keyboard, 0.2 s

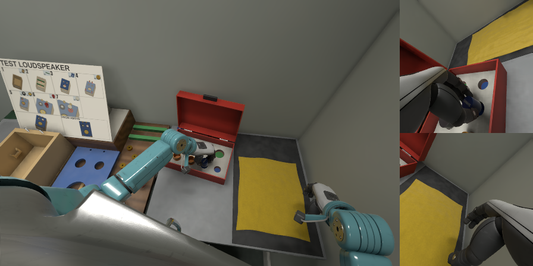R 324 566 155, 0 100 0, 44 0 90, 65, tips 15 7 124, 21 87 126, 4 87 125. L 20 662 356, 0 100 0, -89 0 -45, 21, tips 15 -28 124, 21 -64 125, 4 -63 126. Base. Head 24 53. Camera 719, 0 79 61, 100 0 0

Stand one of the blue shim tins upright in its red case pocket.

L> f8 x15
